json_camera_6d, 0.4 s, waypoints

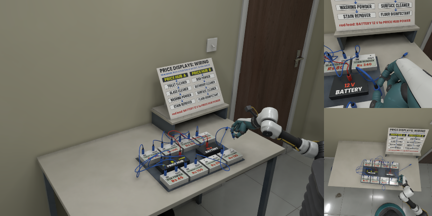R 356 140 1568, -58 77 27, -12 -41 91, 2, tips 18 34 107, 19 57 108, 6 45 62, -10 43 56, -22 42 50. Base. Camera 899, 2 -91 -42
{"arm": {"position": [0.356, 0.140, 1.568], "rotation": [-0.804, -0.495, -0.329, -0.120, -0.407, 0.906], "gripper": 0.002, "thumb": [0.018, 0.034, 0.107], "index": [0.019, 0.057, 0.108], "middle": [0.006, 0.045, 0.062], "ring": [-0.010, 0.043, 0.056], "little": [-0.022, 0.042, 0.050]}, "base": [0.000, 0.000, 0.000]}

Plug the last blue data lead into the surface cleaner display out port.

{"arm": {"position": [0.349, 0.164, 1.577], "rotation": [-0.656, -0.659, -0.369, -0.042, -0.456, 0.889], "gripper": 0.000, "thumb": [0.019, 0.041, 0.103], "index": [0.020, 0.052, 0.105], "middle": [0.006, 0.045, 0.062], "ring": [-0.011, 0.042, 0.056], "little": [-0.022, 0.042, 0.050]}, "base": [0.000, 0.000, 0.000]}
